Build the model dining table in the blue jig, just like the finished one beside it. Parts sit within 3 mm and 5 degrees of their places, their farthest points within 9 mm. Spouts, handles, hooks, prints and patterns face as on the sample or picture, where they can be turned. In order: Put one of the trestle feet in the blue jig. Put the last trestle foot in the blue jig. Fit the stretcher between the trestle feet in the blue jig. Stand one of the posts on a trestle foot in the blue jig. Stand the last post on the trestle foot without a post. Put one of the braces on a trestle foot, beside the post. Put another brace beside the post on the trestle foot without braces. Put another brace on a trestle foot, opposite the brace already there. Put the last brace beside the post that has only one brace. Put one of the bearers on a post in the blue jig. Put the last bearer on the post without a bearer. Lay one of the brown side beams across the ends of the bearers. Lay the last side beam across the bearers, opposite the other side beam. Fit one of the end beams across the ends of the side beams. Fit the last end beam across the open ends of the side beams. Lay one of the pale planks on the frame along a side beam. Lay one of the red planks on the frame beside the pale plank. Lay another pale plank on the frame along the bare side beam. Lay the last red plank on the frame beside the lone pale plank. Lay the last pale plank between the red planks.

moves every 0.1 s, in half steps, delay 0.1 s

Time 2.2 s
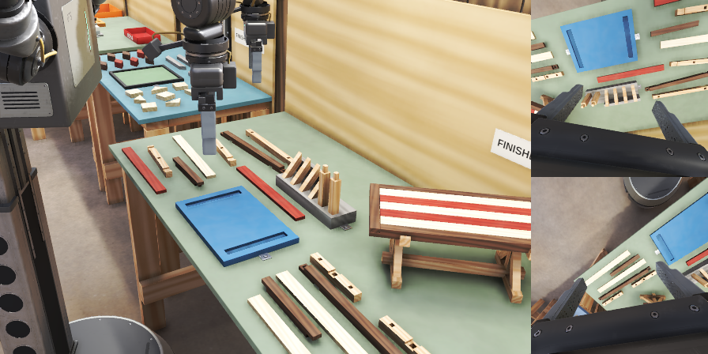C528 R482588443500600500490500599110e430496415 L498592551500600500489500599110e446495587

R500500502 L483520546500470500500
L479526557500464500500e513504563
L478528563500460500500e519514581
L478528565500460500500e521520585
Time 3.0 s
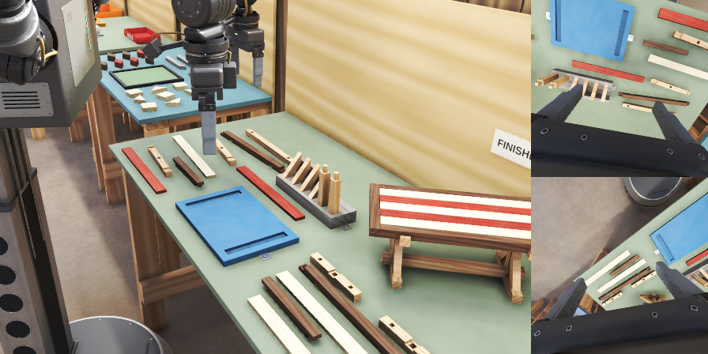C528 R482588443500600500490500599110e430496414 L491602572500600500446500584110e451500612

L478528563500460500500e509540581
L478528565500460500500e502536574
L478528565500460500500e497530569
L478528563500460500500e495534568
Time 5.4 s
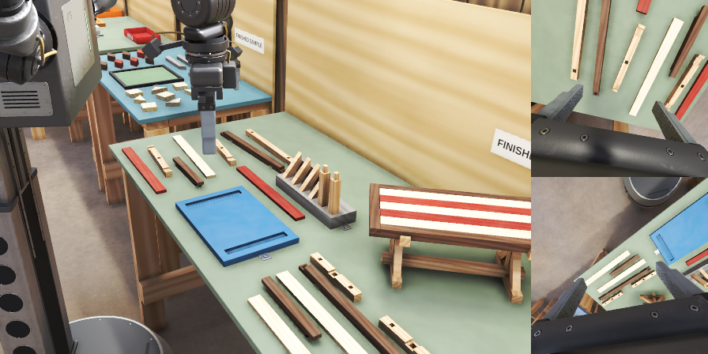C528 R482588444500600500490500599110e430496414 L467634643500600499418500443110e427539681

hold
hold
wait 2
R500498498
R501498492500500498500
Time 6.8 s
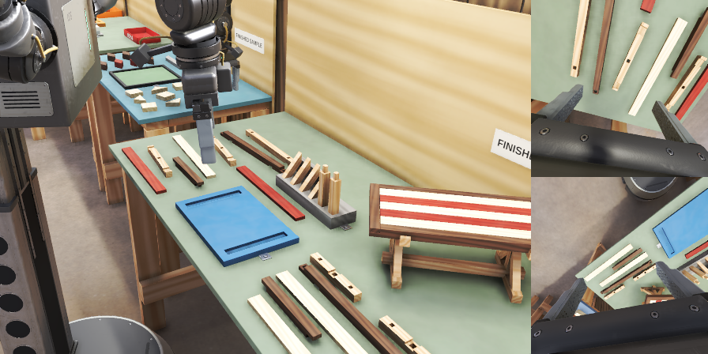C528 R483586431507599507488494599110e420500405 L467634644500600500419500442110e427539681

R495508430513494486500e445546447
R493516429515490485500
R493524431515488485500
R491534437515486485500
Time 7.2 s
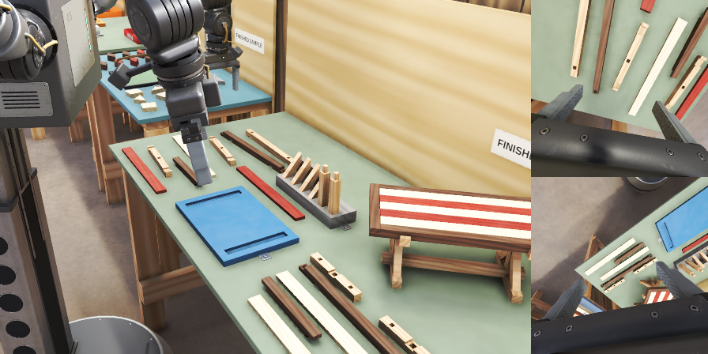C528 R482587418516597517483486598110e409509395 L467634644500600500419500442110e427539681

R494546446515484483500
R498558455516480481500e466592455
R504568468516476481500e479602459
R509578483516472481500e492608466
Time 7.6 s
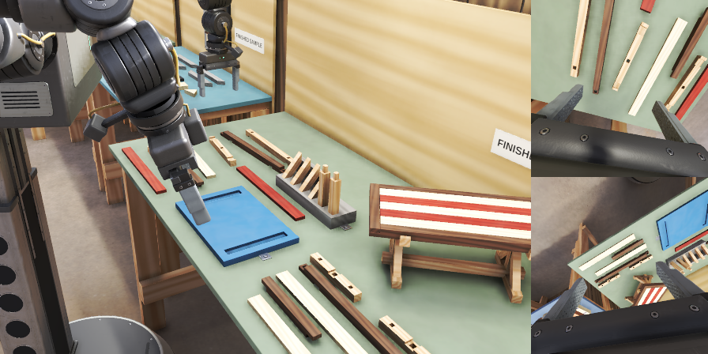C528 R481595407525592530470478593110e401525385 L467634644500600500419500442110e427539681

R518584501514468478500e503612472
R527586519512462478500e524614482
R535588539513456476500e540610491
R544586557511452476500
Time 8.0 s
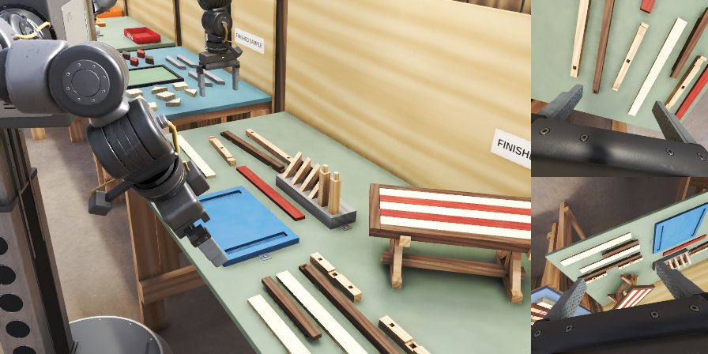C528 R484611406529584545447475581110e401546380 L467634643500600500418500442110e427539681

R553578573507450473500e565596510
R561570587504448470500e580584519
R565558596500442467500e592566530
R559548597492440468500e595546534
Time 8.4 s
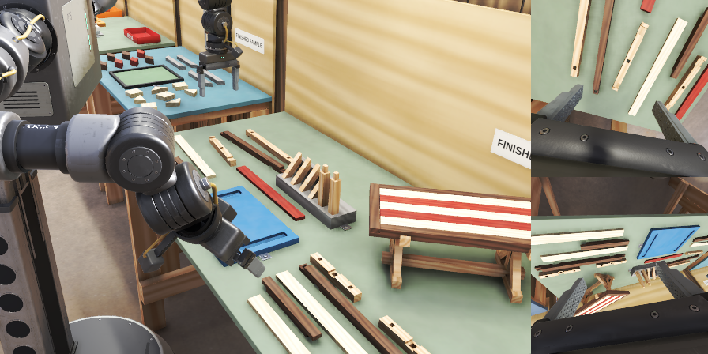C528 R494627419526576560420483557110e414566381 L467634643500600500419500442110e427539681

R549536587483440470500e591524537
R537524572475440473500e584504538
R533514561470440474500e580490541
R534510559470440476500e585482546
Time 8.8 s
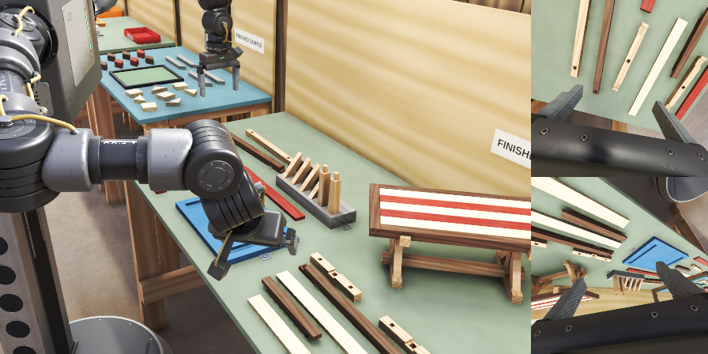C528 R504635436515577561402504520110e432572388 L467634644500600500419500442110e427539681

R540514569472444485500e600472562
R544518580473448493500e609466580
R548514580474456497500e607458589
R545510574473464501500e602456596
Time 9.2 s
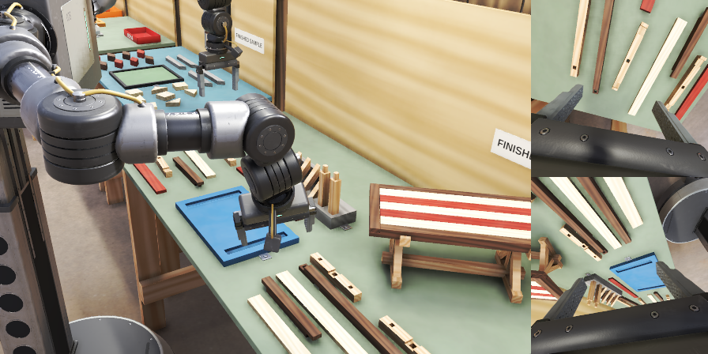C528 R512638450503587550403516479110e451567400 L467634643500600500419500442110e427539681

R543502561473472501500e587452598
R543496553473480501500e578452596
R542494549475486501500e565454596
R541494544477492502500e553460595 Le500498500
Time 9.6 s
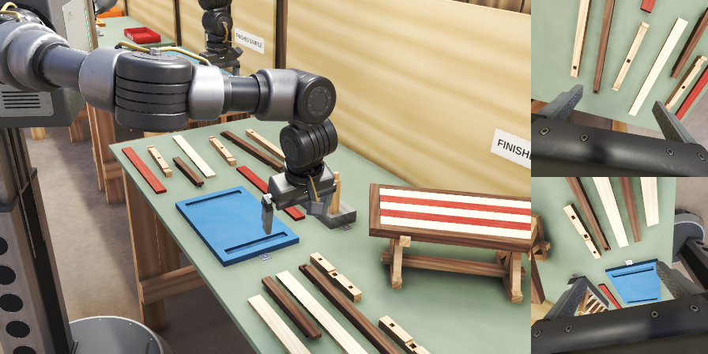C528 R522638464494595531411508456110e472556424 L467634644500600500419500442110e427539681

R540488538480496500500e543460587
R540482534480496498500e537464586
R538480527480496496500e528466579
R536474523481496494500e521470571
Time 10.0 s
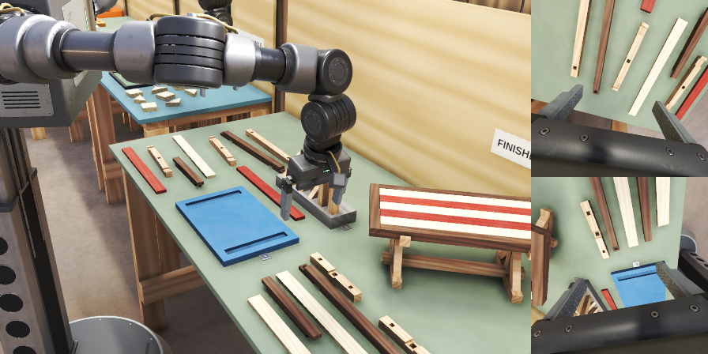C528 R529637470492598519412502452110e478550437 L467634644500600500419500442110e427539681

R535474519483498493500e515472562
R532472516485498493500e512474557
R528476513487498493500e508474552
R522476512489498494500
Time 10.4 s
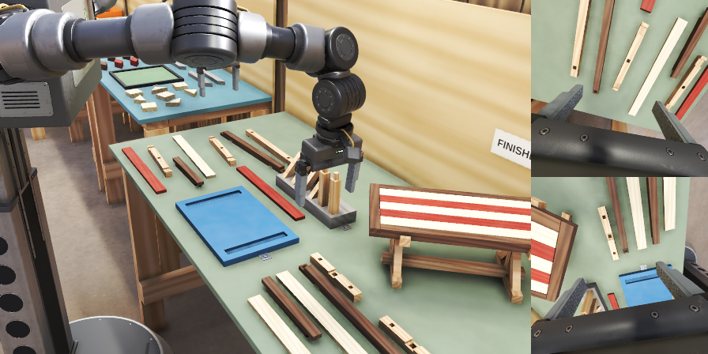C528 R536632474496600507413500450110e482545450 L467634644500600500419500442110e427539681

R519482510491500494500
R513484507495500495500
R509490504496500497500
hold
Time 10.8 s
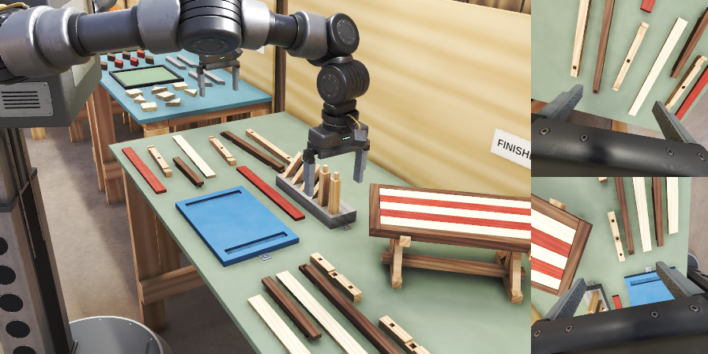C528 R540628476500600501413500450110e483542457 L467634644500600500419500442110e427539681

hold
hold
R498512498500500500460
R498526498500500500460
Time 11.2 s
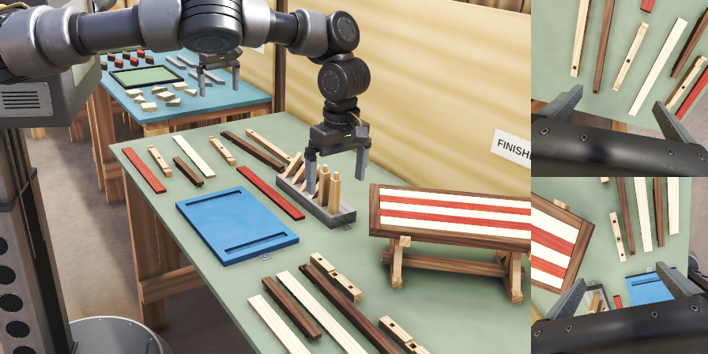C528 R540627477500600500414500450110e483541458 L467634644500600500419500442110e427539681

R500552500500500500460
R502574500500500500460
R500602500498500500460
R498614500498500500465
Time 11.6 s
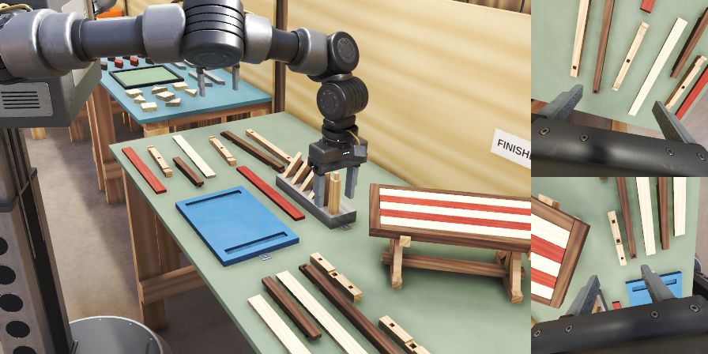C528 R540641476500600500414500450051e484551459 L467634644500600500419500442110e427539681

R498614500
R498606500
R500586498
R500570500
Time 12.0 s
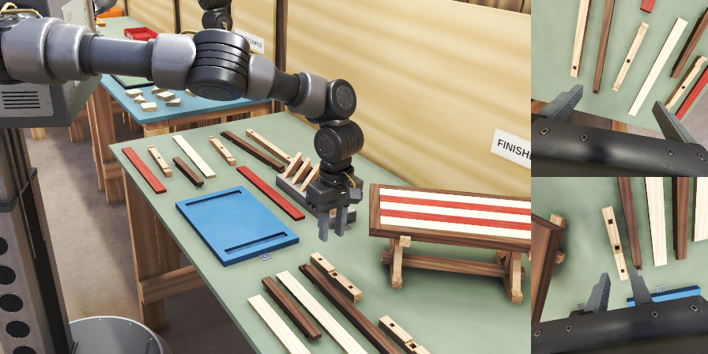C528 R540662476499600499414499450031e485566463 L467634644500600500419500442110e427539681

R502546500
R500530500
R500512500
R500504500
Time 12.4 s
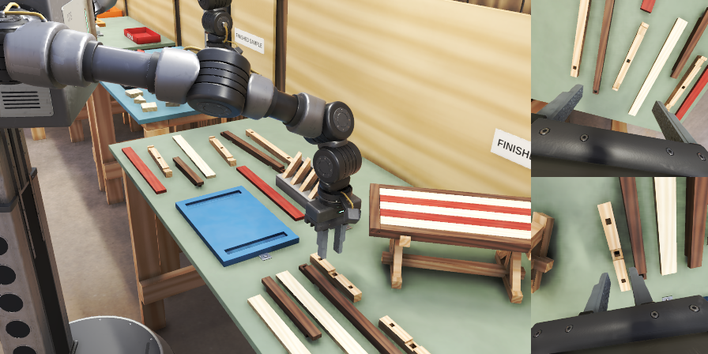C528 R540669476500600499414499450031e485571465 L467634644500600500419500442110e427539681

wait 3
R500506500
R500514500
R498528502
R498536502
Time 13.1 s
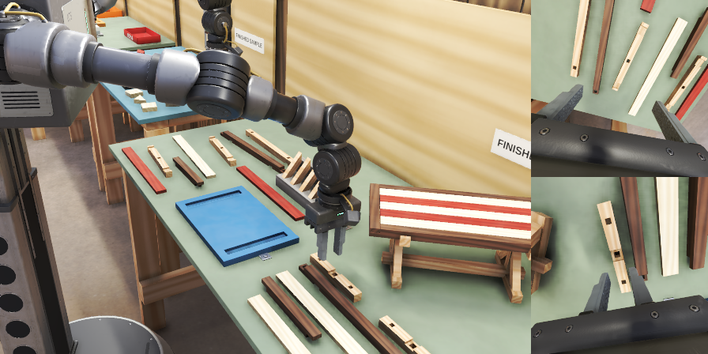C528 R540670476500600499414500450031e484573466 L467634644500600500419500442110e427539681

R500540502
R502536500
R500528500500498498500
R498518500
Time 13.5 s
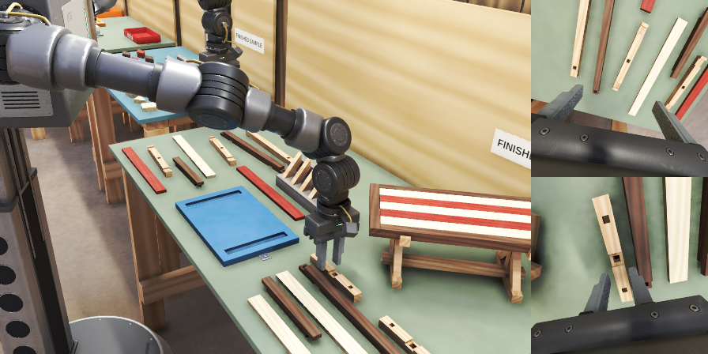C528 R540677477500600500414499450031e483580470 L467634644500600500419500442110e427539681

hold
R500502500
hold
R500500500500500500469
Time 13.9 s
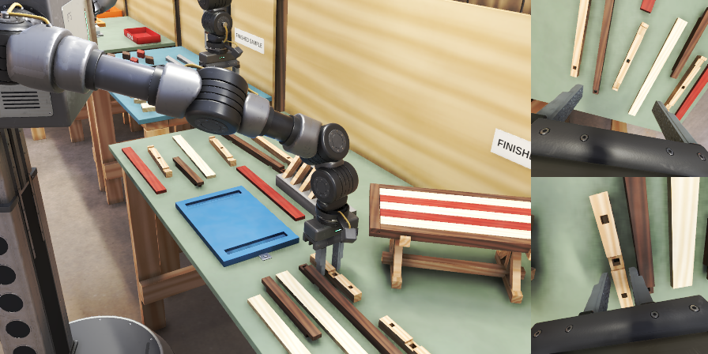C528 R540680477500600500414500449031e483581470 L467634644500600500419500442110e427539681

hold
hold
hold
hold
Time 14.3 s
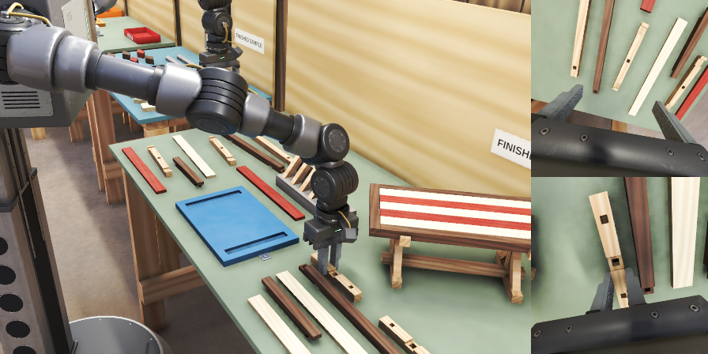C528 R540680477500600500414500449019e483581470 L467634644500600500419500442110e427539681

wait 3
R500488500
R500476500
R498460502
R491454506502496500500
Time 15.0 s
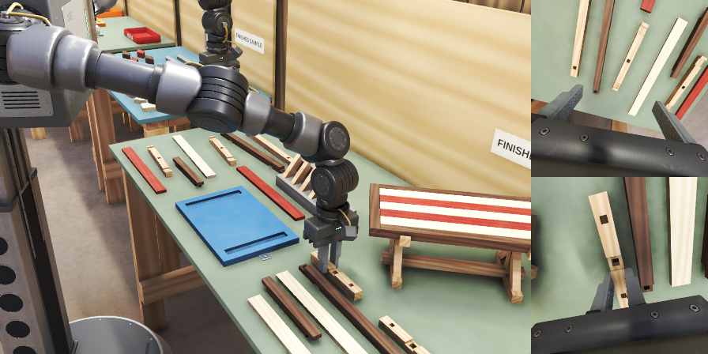C528 R540678477501600500414500449019e483579469 L467634644500600500419500442110e427539681

R481460517502490502500
R468474529502482502500
R453486544502472502500
R441492554502466500500
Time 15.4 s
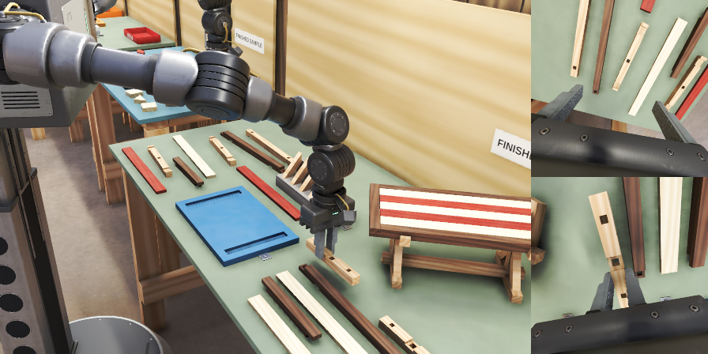C528 R536670481500600500419500442019e484570461 L467634644500600500419500442110e427539681

R433496563502462502500
R429498566504460503500
R429498566504458503500
R429500566504458501500
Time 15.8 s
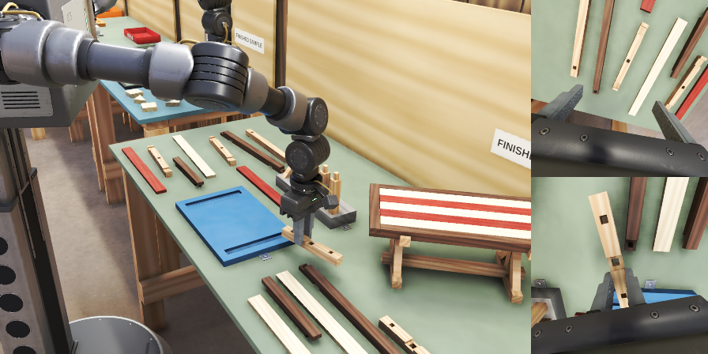C528 R525670491499600501434500425019e484566458 L467634644500600500419500442110e427539681

R428500568504458501500
R431500566504458501500
R429500566504458503500
R429500566504458501500
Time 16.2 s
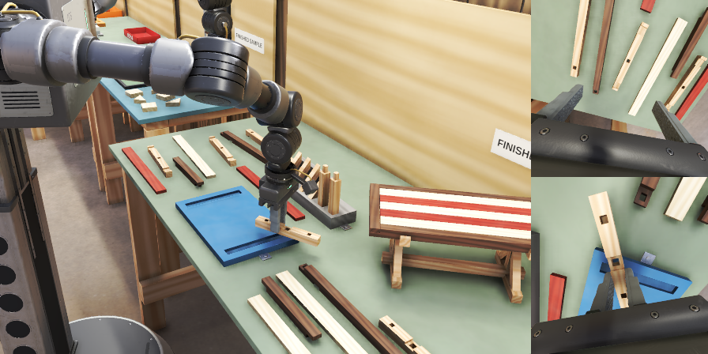C528 R509670506498600503461502408019e485564461 L467634644500600500419500442110e427539681

R428500568504458501500
R428500568504458501500
R429500566504458501500
R429502566504458501500
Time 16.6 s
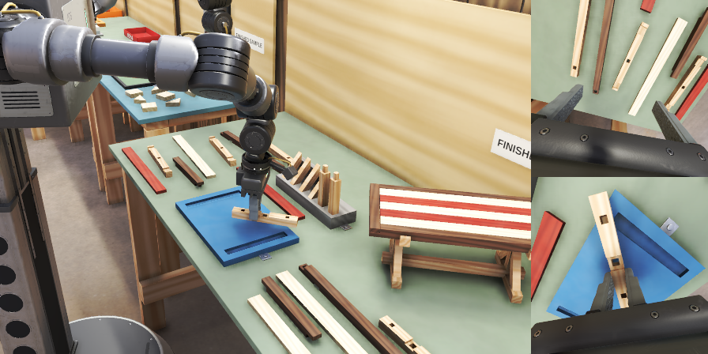C528 R497670517497600505485504401019e485564466 L467634644500600500419500442110e427539681

R431502566504460499500
R428500568504458499500
R429500566504460499500
R429500564504460501500
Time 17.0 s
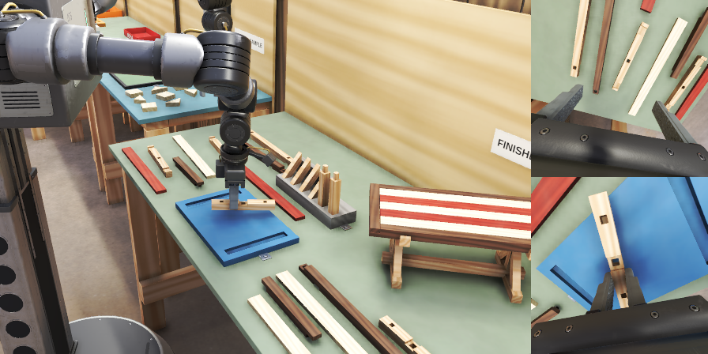C528 R483670531496600506514507401019e485565476 L467634644500600500419500442110e427539681

R434500561504460501500
R439500556504464499500
R448502547504470499500e492498555
R460506537504478499500e492500545
